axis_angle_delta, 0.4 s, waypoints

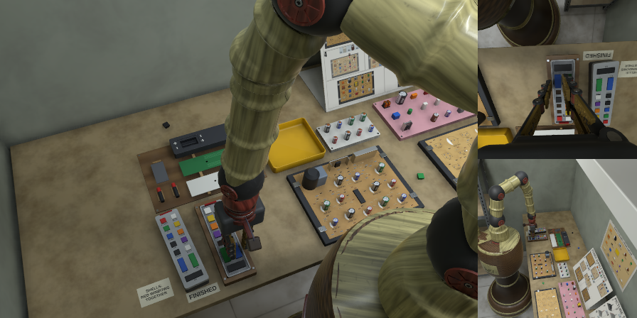R 363 -131 58, 1 0 -100, 83 56 0, 24. Base. Camera 290 287 957, 11 -59 -80, -98 -21 2

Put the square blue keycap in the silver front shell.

position: 1.2 -6.3 5.4; rotation: -0.14 -0.99 0.07 0.2; gripper: 3.4
base: 0.0 0.0 0.0
